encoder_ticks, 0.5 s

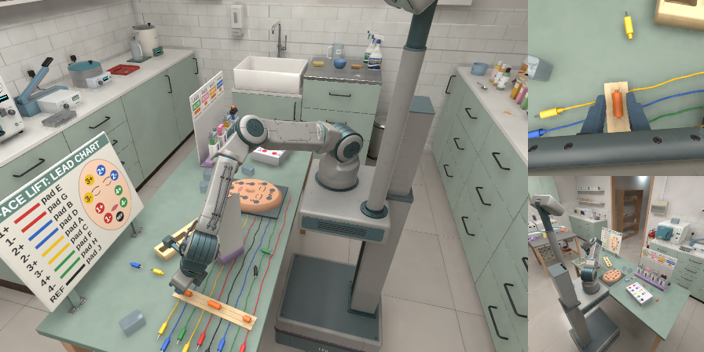R joints -37 68 50 73 -79 70 -68, 443 546 51, 42 -7 -90, -16 -99 1, 27. Torso joints 565. Base. Camera 61 1022 831, 22 -78 -58, -96 -27 -1
1626,2822,2612,2875,1147,2848,1274,27,565,0,0,2048

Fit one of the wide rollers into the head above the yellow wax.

1618,2835,2601,2880,1139,2834,1292,27,565,0,0,2048
